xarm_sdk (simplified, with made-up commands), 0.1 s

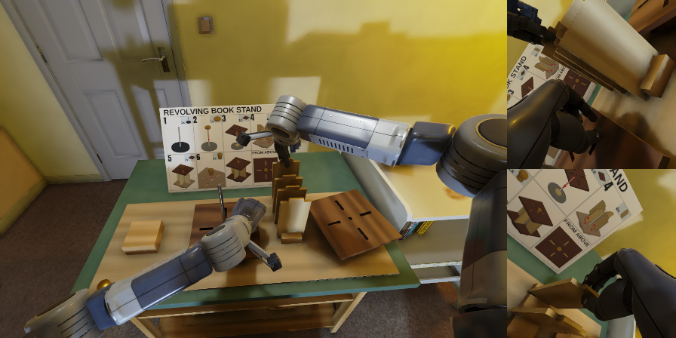R 636 -138 192, 1 -26 -97, 100 1 0, 3, tips 15 37 124, 24 55 126, 6 55 125, -10 40 63, -21 39 57. L 520 -31 66, 41 4 -91, -78 54 -33, 2, tips 15 -34 124, 16 -59 125, 6 -44 74, -10 -40 66, -21 -39 60. Base. Camera 120 -6 605, 76 -5 -64, -7 -100 0
right.set_servo_cartesian([636.3, -138.1, 191.6, 179.7, 14.9, 90.7])
right.set_gripper_position(22)
right.move_thumb(14.9, 37.5, 124.0)
right.move_index(23.8, 54.8, 125.8)
right.move_middle(6.2, 55.1, 124.9)
right.move_ring(-9.8, 39.9, 63.2)
right.move_little(-20.8, 39.0, 56.9)
left.set_servo_cartesian([520.0, -31.1, 65.5, -160.2, 14.8, -119.4])
left.set_gripper_position(21)
left.move_thumb(14.7, -34.1, 124.5)
left.move_index(15.7, -59.2, 125.3)
left.move_middle(6.4, -43.8, 74.2)
left.move_ring(-9.9, -40.2, 65.9)
left.move_little(-21.0, -39.1, 59.6)
base.move(0.0, 0.0, 0.0)

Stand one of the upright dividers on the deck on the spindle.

right.set_servo_cartesian([625.9, -114.8, 215.0, 179.8, 14.9, 90.7])
right.set_gripper_position(0)
right.move_thumb(18.0, 59.0, 115.2)
right.move_index(21.1, 42.5, 120.5)
right.move_middle(5.2, 45.1, 119.9)
right.move_ring(-9.8, 40.0, 60.8)
right.move_little(-19.9, 39.0, 54.3)
left.set_servo_cartesian([519.6, -31.1, 65.8, -160.2, 14.8, -119.4])
left.move_thumb(14.5, -34.2, 124.5)
left.move_index(15.4, -59.7, 125.3)
left.move_middle(6.0, -43.6, 74.8)
left.move_ring(-10.2, -40.3, 66.4)
left.move_little(-21.6, -38.5, 59.9)
base.move(0.0, -0.1, 0.0)
